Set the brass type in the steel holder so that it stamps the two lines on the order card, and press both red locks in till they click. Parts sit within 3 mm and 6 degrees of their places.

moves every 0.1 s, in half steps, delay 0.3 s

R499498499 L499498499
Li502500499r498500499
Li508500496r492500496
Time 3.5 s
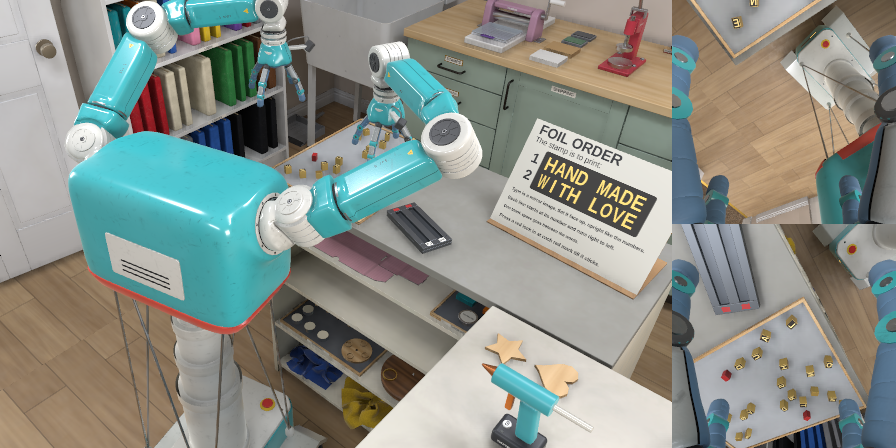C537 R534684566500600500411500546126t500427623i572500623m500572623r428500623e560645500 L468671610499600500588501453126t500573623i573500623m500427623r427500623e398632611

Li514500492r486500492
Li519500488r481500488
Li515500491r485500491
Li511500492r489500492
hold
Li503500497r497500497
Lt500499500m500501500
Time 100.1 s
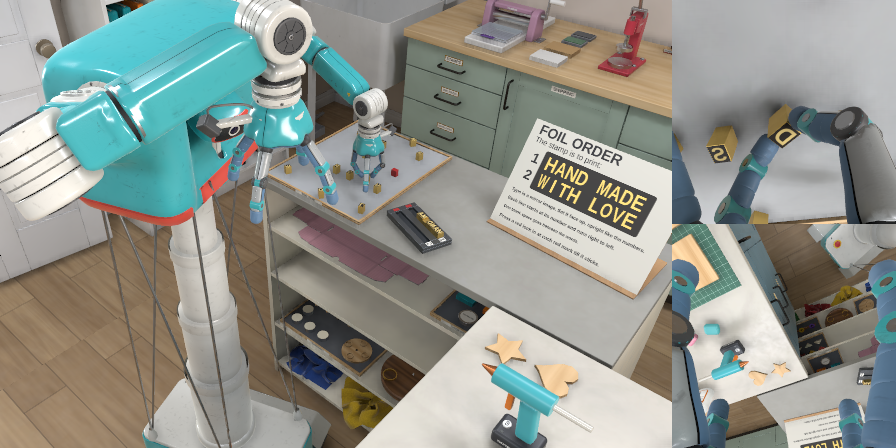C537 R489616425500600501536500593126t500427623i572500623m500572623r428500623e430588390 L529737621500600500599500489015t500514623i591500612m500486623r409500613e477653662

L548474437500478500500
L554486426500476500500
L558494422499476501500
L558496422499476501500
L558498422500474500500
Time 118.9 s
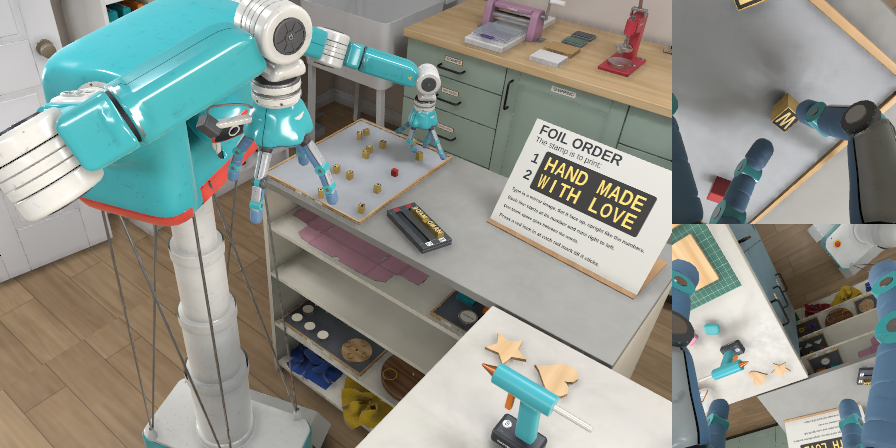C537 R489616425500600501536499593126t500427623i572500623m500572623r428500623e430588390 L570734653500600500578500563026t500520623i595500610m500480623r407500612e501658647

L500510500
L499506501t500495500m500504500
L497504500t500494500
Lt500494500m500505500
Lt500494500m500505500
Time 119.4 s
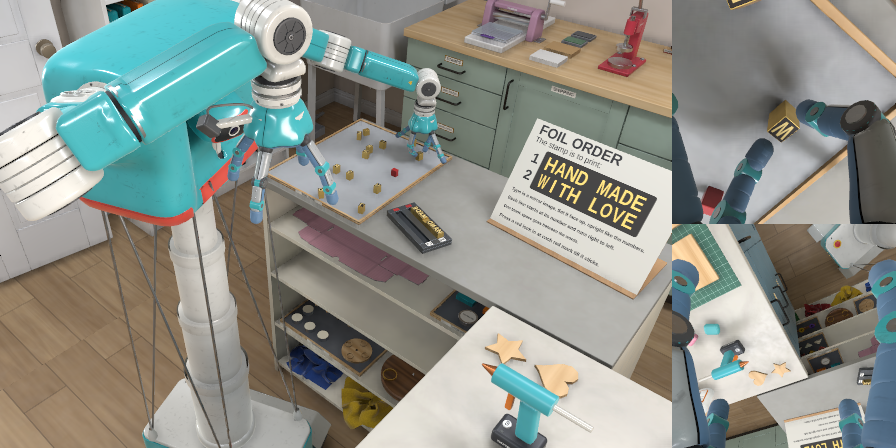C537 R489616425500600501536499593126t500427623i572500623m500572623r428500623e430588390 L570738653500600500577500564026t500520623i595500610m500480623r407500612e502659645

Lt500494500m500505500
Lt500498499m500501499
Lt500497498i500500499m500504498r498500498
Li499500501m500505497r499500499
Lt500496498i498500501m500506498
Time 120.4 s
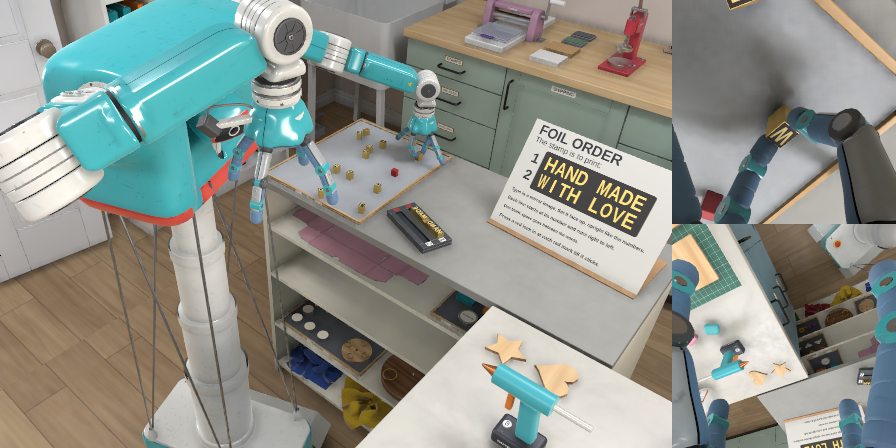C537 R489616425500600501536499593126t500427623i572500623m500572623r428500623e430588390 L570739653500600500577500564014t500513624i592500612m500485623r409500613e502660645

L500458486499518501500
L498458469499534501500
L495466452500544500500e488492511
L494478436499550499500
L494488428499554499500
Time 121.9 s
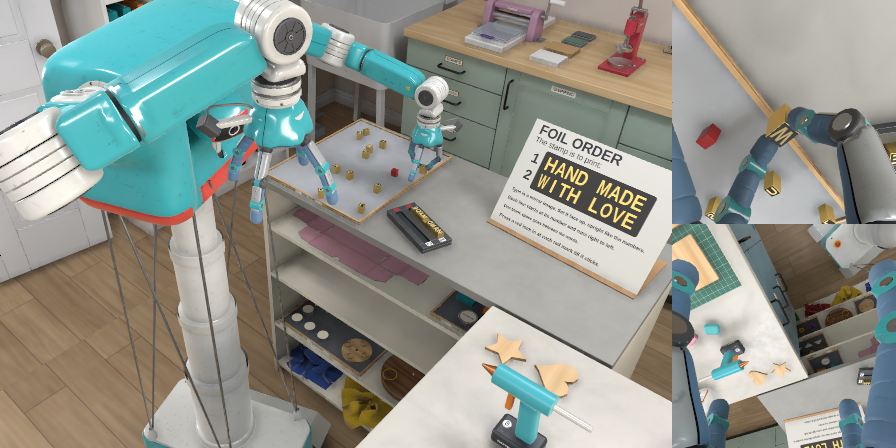C537 R489616425500600501536500593126t500427623i572500623m500572623r428500623e430588390 L567726613500600500583500445014t500513624i589500614m500485624r410500614e504655646

L493496429500576500500
L493496429501576499500
L493496426499576499500
L493496426499574499500
L492496428500572500500
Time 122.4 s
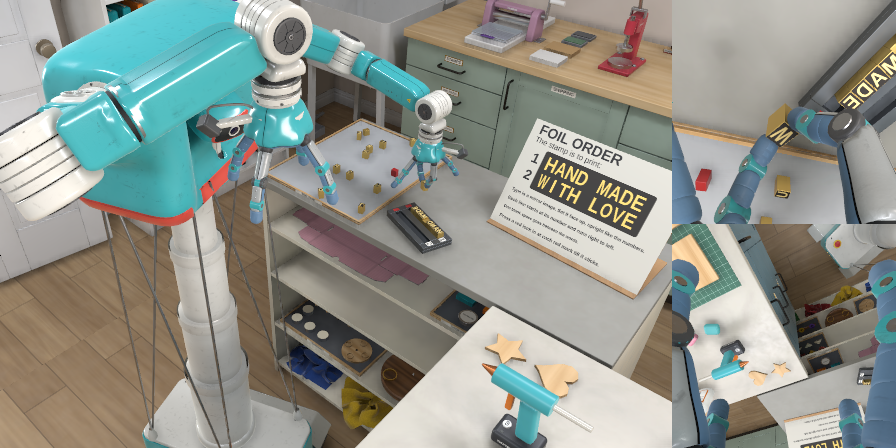C537 R489616425500600501536500593126t500427623i572500623m500572623r428500623e430588390 L565726594500600500525500403014t500513624i589500614m500485624r410500614e510657639

L493498429500568500500
L494498428500566500500
L493498426499564499500
L492498431499560499500
L493504438500556500500e515510452
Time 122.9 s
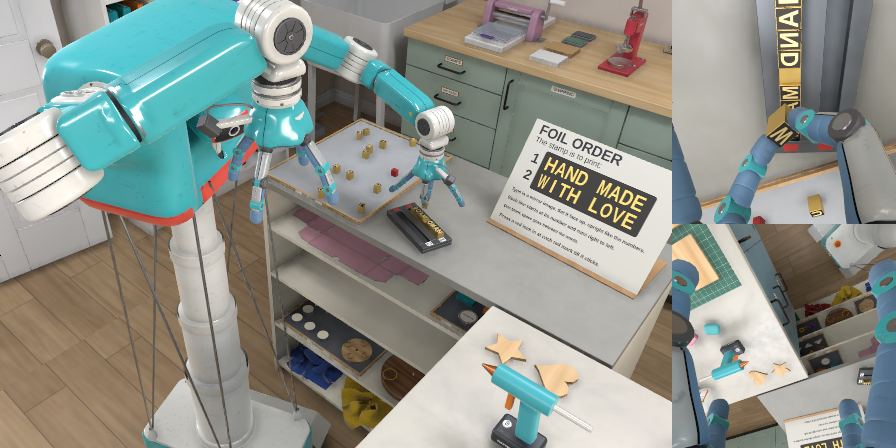C537 R489616425500600501536500593126t500427623i572500623m500572623r428500623e430588390 L564726574500600500459500409014t500513624i589500614m500485624r410500614e517658629

L494508448500552500500
L495514460500546500500
L498514474499540499500
L497510486499524499500
L497506497
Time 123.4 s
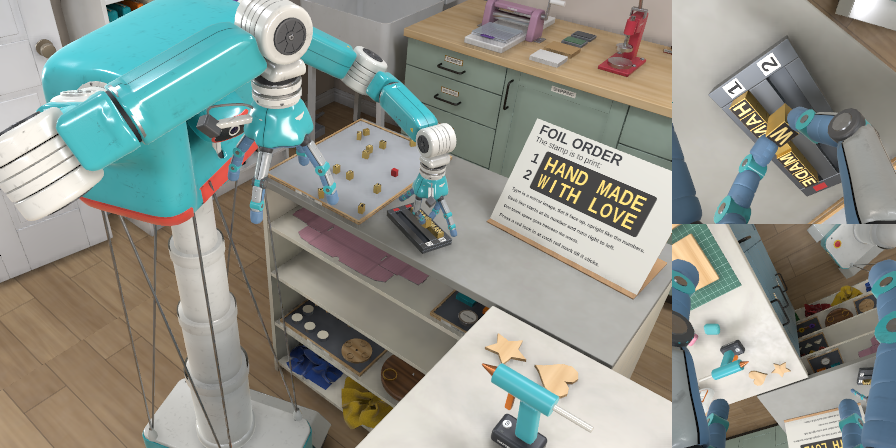C537 R489616425500600501536500593126t500427623i572500623m500572623r428500623e430588390 L563728557500600500418500443014t500513624i589500614m500485624r410500614e523660616

L497502500
hold
hold
L500504500
L500512500
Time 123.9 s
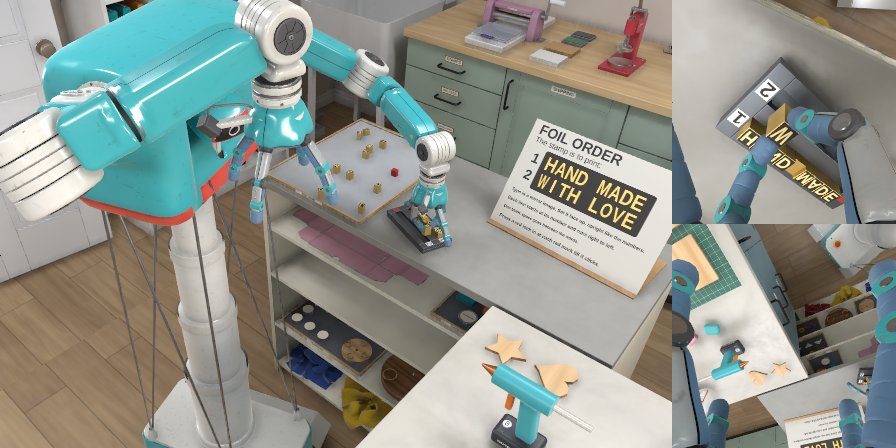C537 R489616425500600501536500593126t500427623i572500623m500572623r428500623e430588390 L563731554500600500410500456014t500513624i589500614m500485624r410500614e524660613

L499516499501500501500
L499514501
L499510501
L499510501
L499508499
L499506499
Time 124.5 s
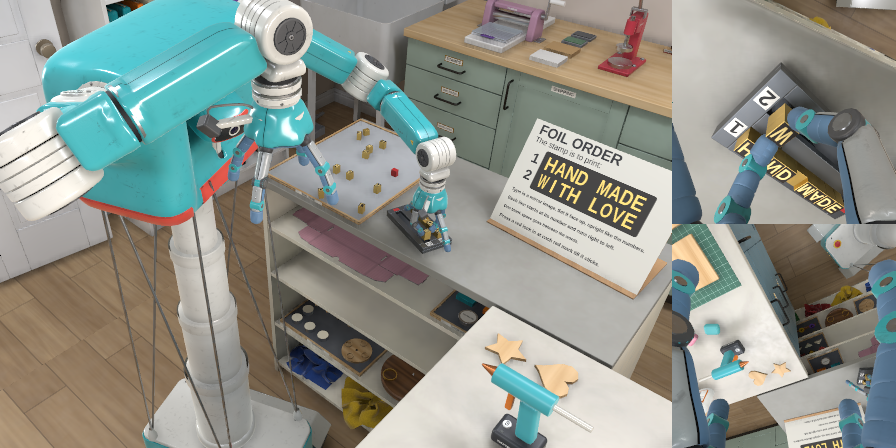C537 R489616425500600501536499593126t500427623i572500623m500572623r428500623e430588390 L563735554500600500410500456014t500513624i589500614m500485624r409500613e523662611

L499504499
L500500497
L500498500
L499498501
hold
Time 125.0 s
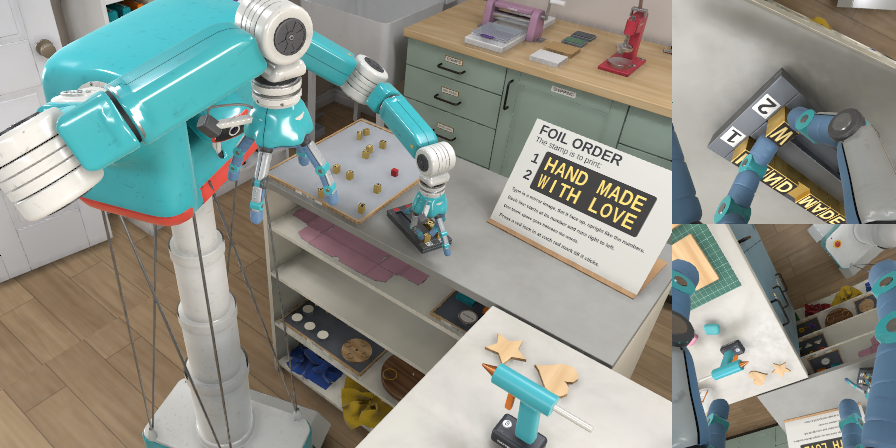C537 R489616425500600501536499593126t500427623i572500623m500572623r428500623e430588390 L563737553500600500410500456014t500513624i589500614m500485624r409500613e523663610

hold
hold
L499498499t500498500m500503499r499500499
Lt500501500m500501500r499500500
Lt500502500m500498500
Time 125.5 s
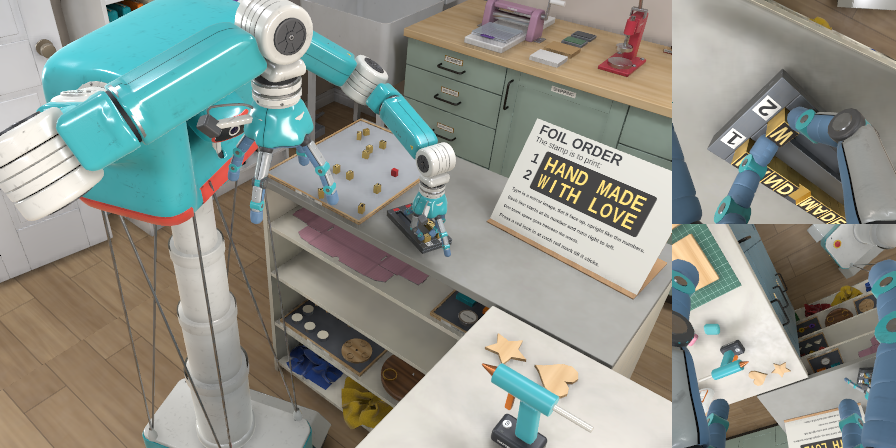C537 R489616425500600501536499593126t500427623i572500623m500572623r428500623e430588390 L563738553500600500410500456014t500513624i589500614m500485624r409500613e523663610

L499496501t500503500m500497500r499500500
Lt500503500m500496500
Lt500504500i501500499m500498500r499500499
Lt500502499i504500497r498500498
Li505500496m500501499r496500497
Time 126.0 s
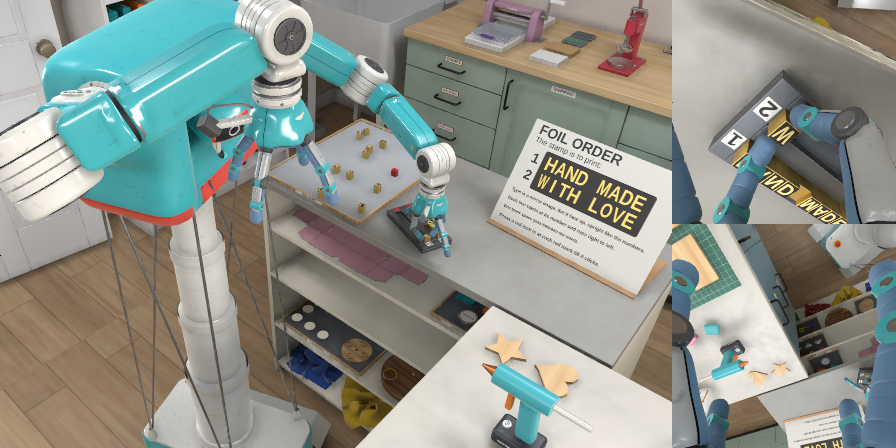C537 R489616425500600501536499593126t500427623i572500623m500572623r428500623e430588390 L563738553500600500410500456019t500515624i589500614m500483624r408500613e523663610

L499492501r497500497
L499480501i504500497r497500497
L498468507500492500500r497500497
L495464521500480500500
L492468541500472500500t500502500m500498500
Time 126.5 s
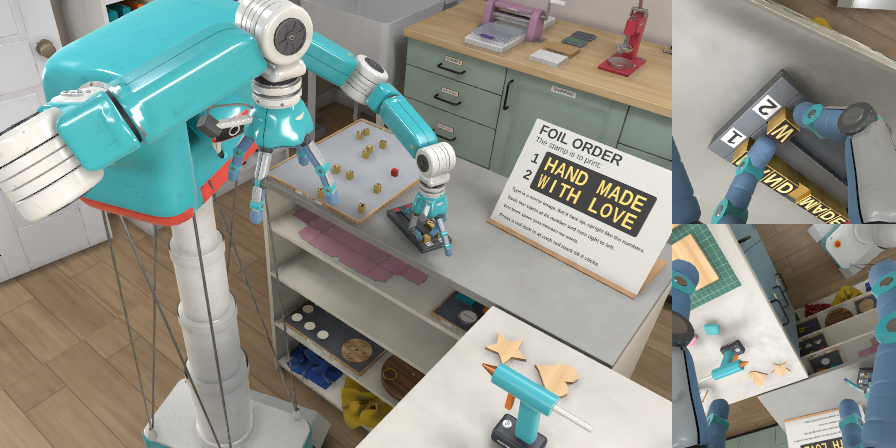C537 R489616425500600501536499593126t500427623i572500623m500572623r428500623e430588390 L563737553500600500410500456022t500518623i594500610m500482623r409500613e523663610

L489476566500466500500
L487486585500462500500
L484494596500458500500e462494578
L482498603500456500500
L481498604500454500500
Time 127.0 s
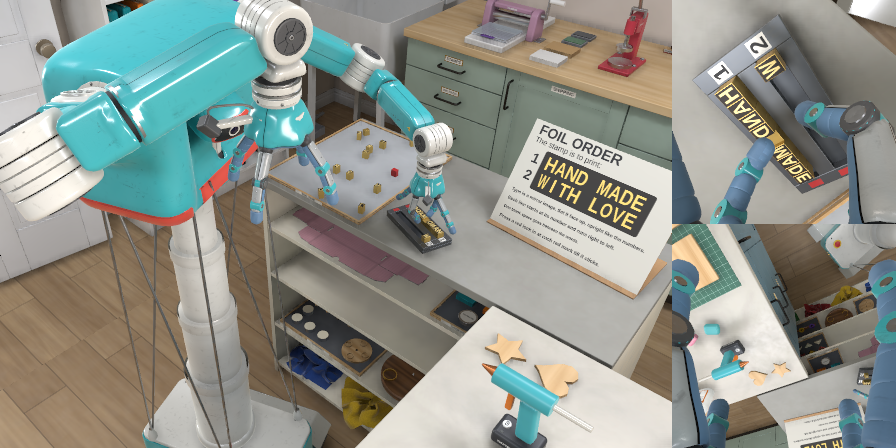C537 R489616425500600501536499593126t500427623i572500623m500572623r428500623e430588390 L561730564500600500423500436025t500520623i596500608m500481623r410500613e521659620

L482496606500450500500
L484498604500448500500
L482498606500448500500
L481498604500448500500
L481498604500446500500
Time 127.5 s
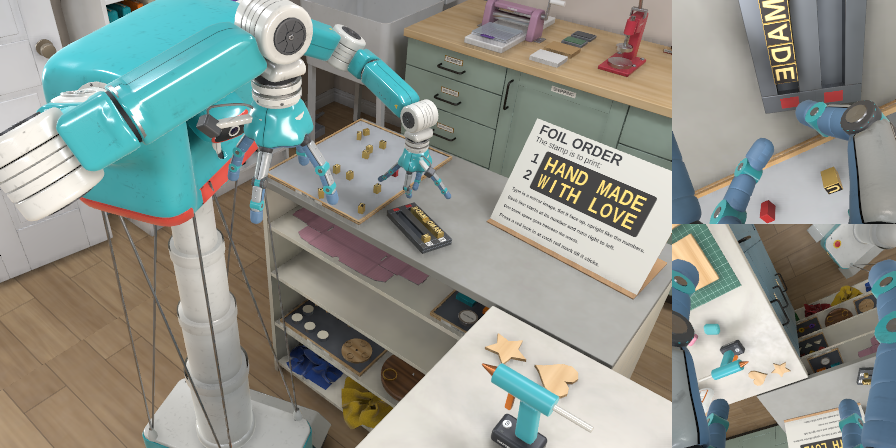C537 R489616425500600501536499593126t500427623i572500623m500572623r428500623e430588390 L556729592500600500458500409026t500520623i596500608m500480623r410500613e510655641

L481498604500446500500
L482498606500446500500
L482498606500448500500
L482498606501450501500
L481498604501450501500
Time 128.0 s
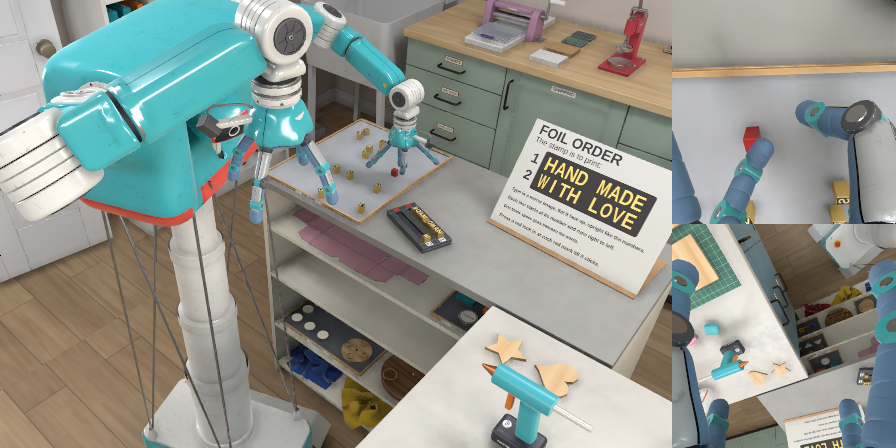C537 R489616425500600501536499593126t500427623i572500623m500572623r428500623e430588390 L552729618500600500502500400026t500520623i596500608m500480623r410500613e498646656

L481498604500452500500
L481496604500454500500
L481498599500456500500
L484502587500460500500
L489508569500466500500e486512503
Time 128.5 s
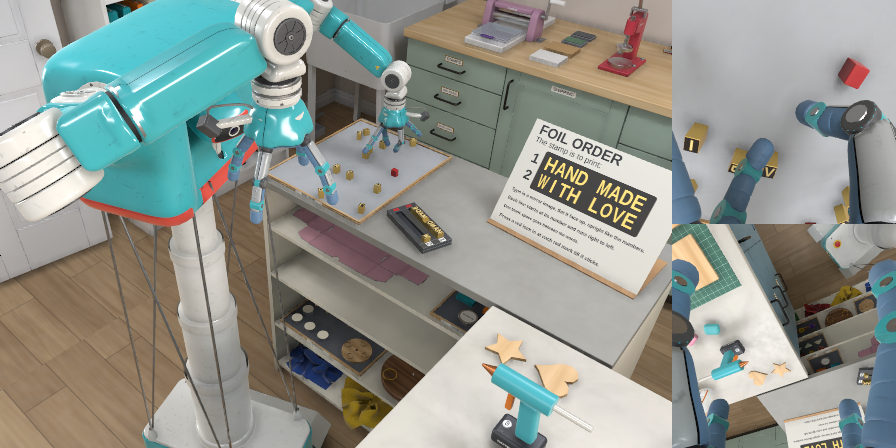C537 R489616425500600501536499593126t500427623i572500623m500572623r428500623e430588390 L547730649500600500552500415026t500520623i596500608m500480623r410500613e489637663

L489514552500470500500e492520500
L491516534501476499500e492518500
L494514517
L498508507501498501500
hold
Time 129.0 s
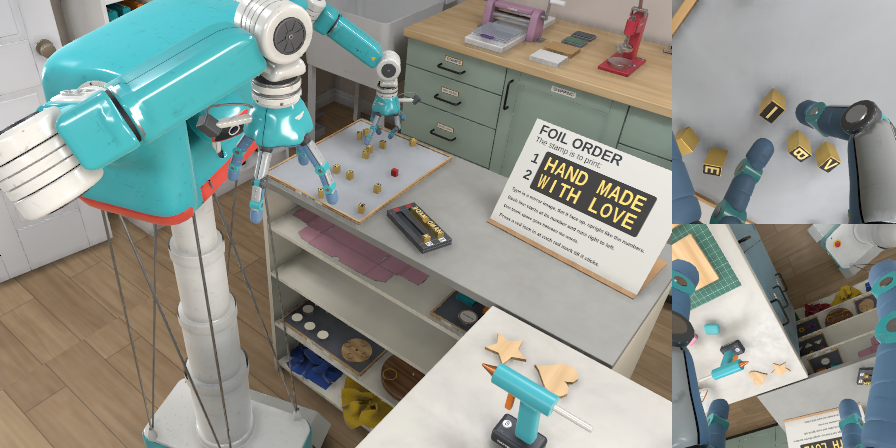C537 R489616425500600501536500593126t500427623i572500623m500572623r428500623e430587390 L543732668500600499578499437026t500520623i596500608m500480623r410500613e484637665

hold
hold
L497504500500496500500
L497510500500494500500
L499516499
L500518500501498499500
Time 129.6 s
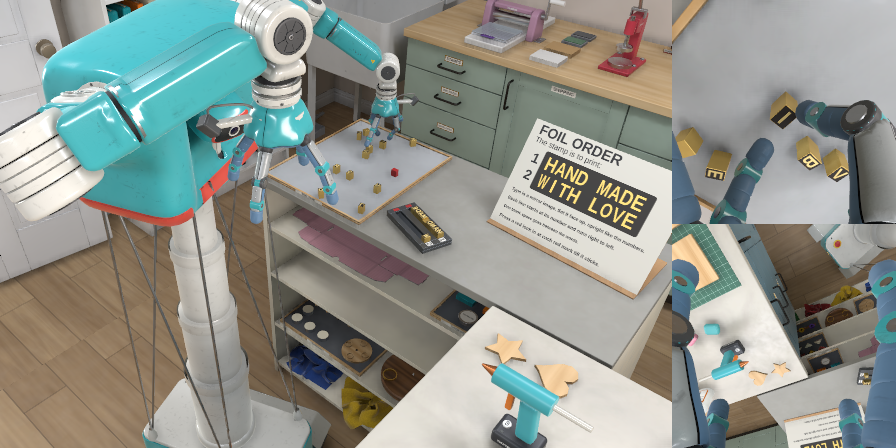C537 R489616425500600501536499593126t500427623i572500623m500572623r428500623e430588390 L543734670500600500579500439026t500520623i596500608m500480623r410500613e484639665

L499514501
L497510500t500496500m500504500r494500495
L500506500t500495500
L500502500t500495500m500505500
Lt500495500m500505500
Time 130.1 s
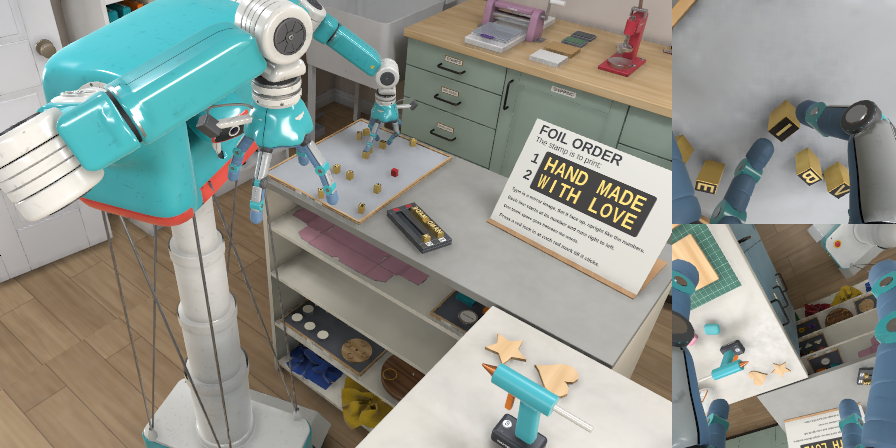C537 R489616425500600501536499593126t500427623i572500623m500572623r428500623e430588390 L543738670500600501582500442026t500520623i596500608m500480623r410500613e484642663

Lt500495500m500505500
Lt500499500m500501500
Lt500498498i498500502m500504497r501500501
Li496500503r502500502
Lt500495498m500506498r503500502
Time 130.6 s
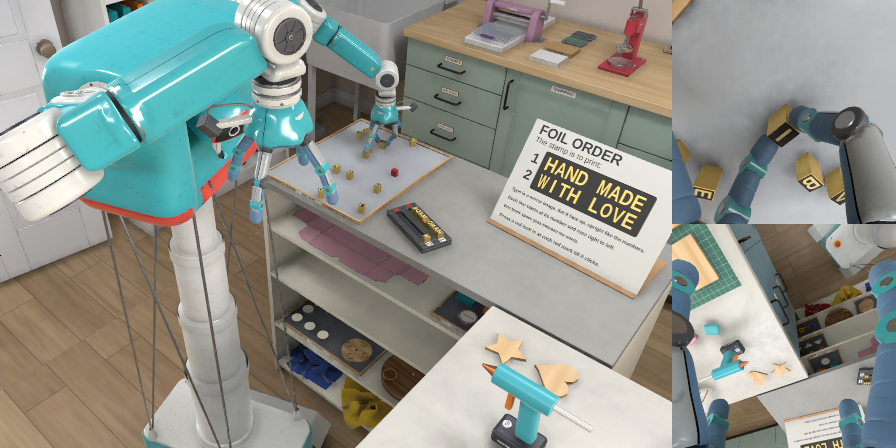C537 R489616425500600501536499593126t500427623i572500623m500572623r428500623e430588390 L543739670500600501581500442015t500514624i596500608m500485624r404500609e484643663

L499496501i497500502m500505499r503500502
L500486500i497500502
L500472500m500506498r503500503
L500458497499494499500
L500450489497486500500
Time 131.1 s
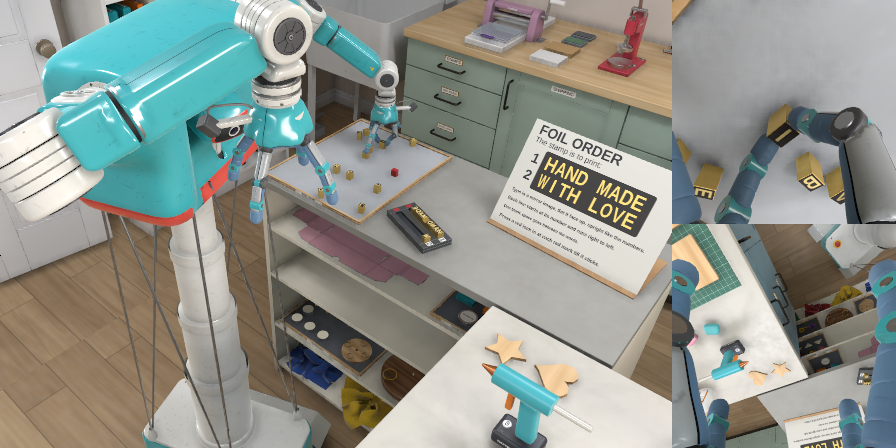C537 R489616425500600501536500593126t500427623i572500623m500572623r428500623e430588390 L543739670500600501581500442014t500513623i592500612m500485623r407500611e484643663

L506450466499482501500i499500501r501500500
L511458439500480500500r499500499
L514474414500480500500
L515488400500478500500
L516496396499476501500
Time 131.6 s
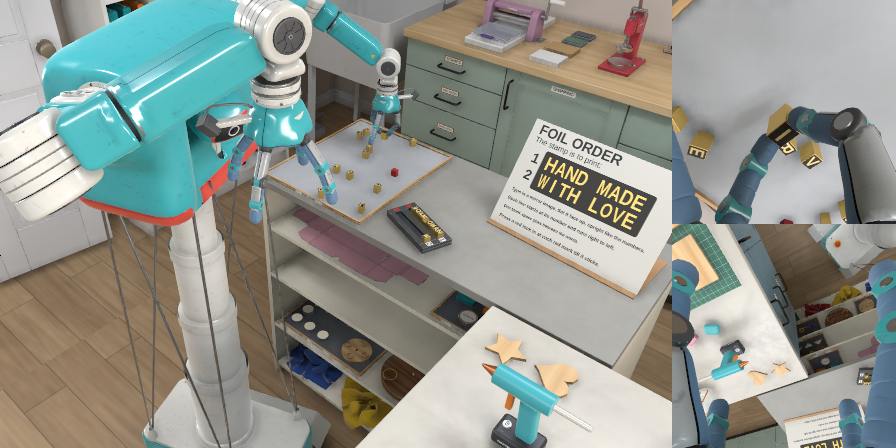C537 R489616425500600501536500593126t500427623i572500623m500572623r428500623e430588390 L544728664500600500587500451014t500513623i590500613m500485624r410500614e484634666

L518498394499474501500
L518498394500472500500
L516498396499472499500
L515498394497472500500
L515498394499470501500
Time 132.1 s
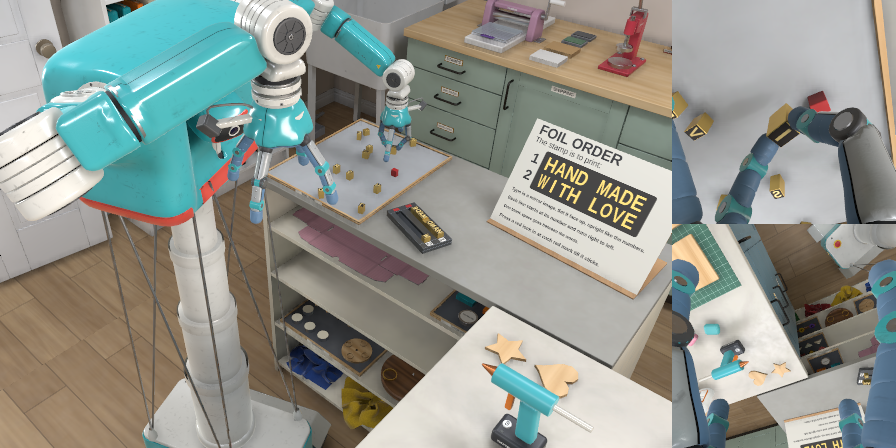C537 R489616425500600501536500593126t500427623i572500623m500572623r428500623e430588390 L548726637500600500596500471014t500513623i589500614m500485624r411500615e489636663

L516498396500470500500
L516498396500472500500
L513496396500472500500
L513496396500472500500
L515498394500472500500
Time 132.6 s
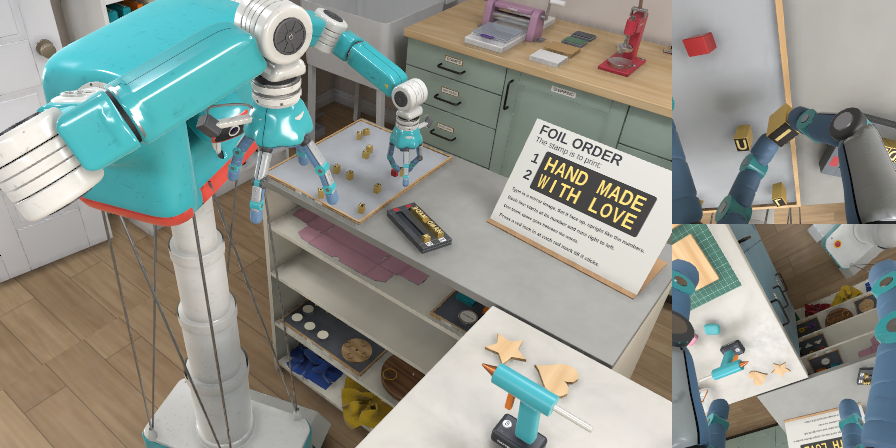C537 R489616425500600501536500593126t500427623i572500623m500572623r428500623e430588390 L553726611500600500600500496014t500513623i589500614m500485624r411500614e499649654

L516498396500474500500
L516496396500476500500
L513498398499476501500
L512502408499478501500
L510506424500480500500
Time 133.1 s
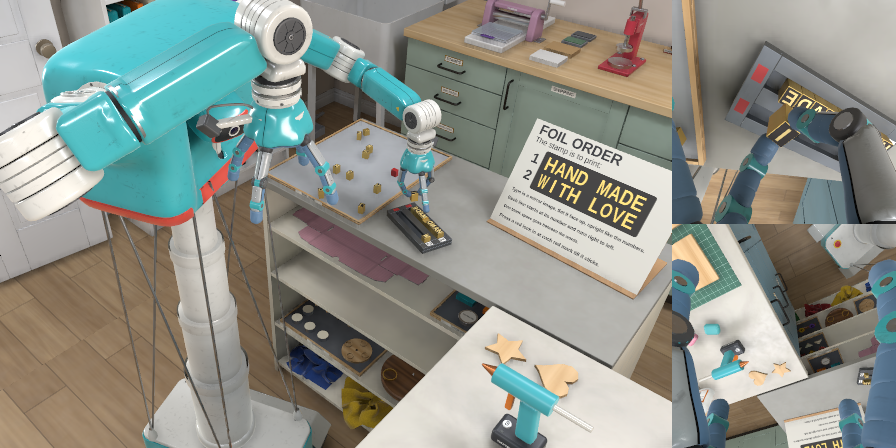C537 R489616425500600501536500593126t500427623i572500623m500572623r428500623e430588390 L558726580500600500597500524014t500513623i589500614m500485624r411500614e510661636

L505512442501482499500
L504516458500484500500
L500516477e496516473
L500510492499498499500
L499504499
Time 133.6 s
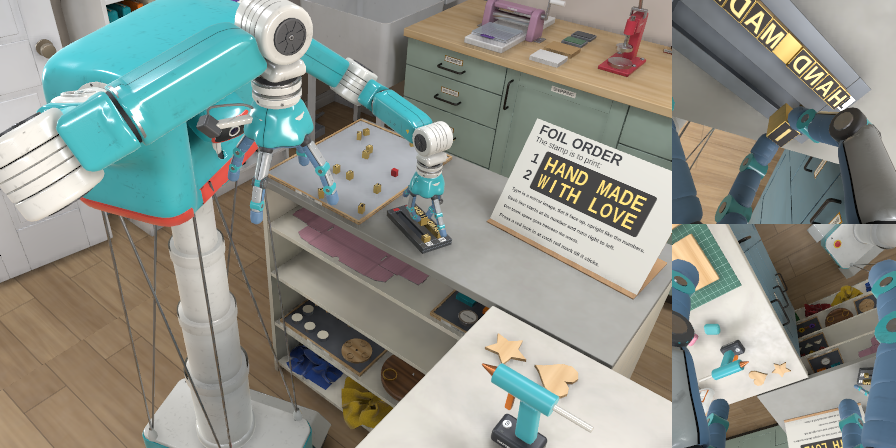C537 R489616425500600501536500593126t500427623i572500623m500572623r428500623e430588390 L561729559500600501591500542014t500513623i589500614m500485624r410500614e517667617

hold
L499498501
hold
hold
hold
Lt500497499m500507497
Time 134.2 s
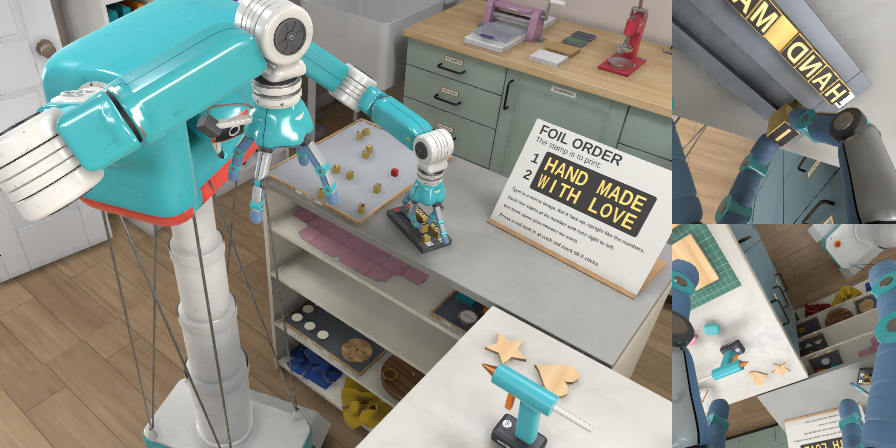C537 R489616425500600501536499593126t500427623i572500623m500572623r428500623e430588390 L562731557500600500590500544014t500513623i589500614m500485624r410500614e517670613

L499500504
L499504504
L499508501
L499512499
L499514499
L497514500
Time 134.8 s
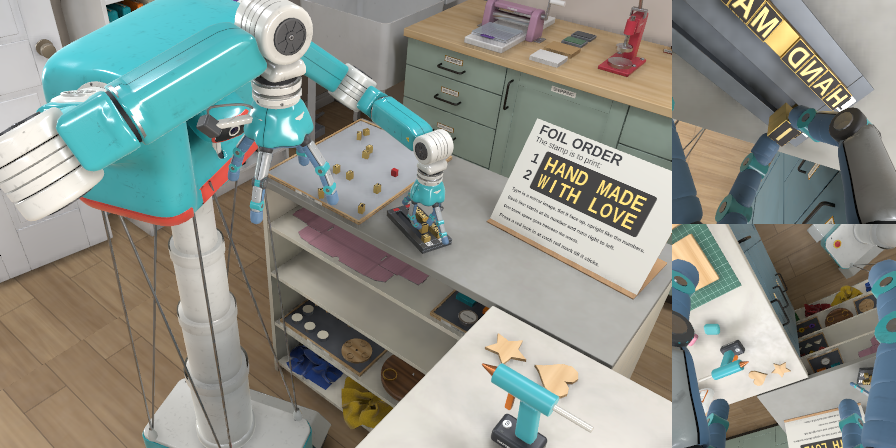C537 R489616425500600501536499593126t500427623i572500623m500572623r428500623e430588390 L562732557500600500590500544014t500514624i589500614m500486624r410500614e516670614

L497512500
L499508501
L500504500
L500502497
hold
